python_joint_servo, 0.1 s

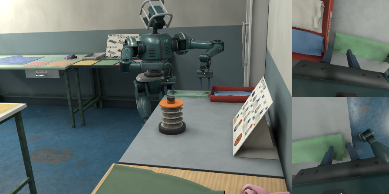R joints 77 21 -95 109 74 -82 119, 370 -11 14, 3 6 -100, -50 -86 -6, 43. L joints 88 42 -95 91 89 -83 18, 504 210 67, 1 -1 -100, -51 -86 1, 42. Torso joints 323. Base. Camera 2468 -714 712, -92 23 -31, 26 96 -6
right.servo_j([1.352, 0.365, -1.656, 1.899, 1.293, -1.427, 2.083])
right.gripper.move(0.043)
left.servo_j([1.537, 0.740, -1.658, 1.590, 1.546, -1.451, 0.318])
left.gripper.move(0.042)
torso.move(0.323)
base.move(0.000, 0.000, 0.000)

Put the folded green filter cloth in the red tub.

right.servo_j([1.344, 0.368, -1.661, 1.896, 1.285, -1.415, 2.079])
left.servo_j([1.537, 0.740, -1.657, 1.589, 1.547, -1.453, 0.317])
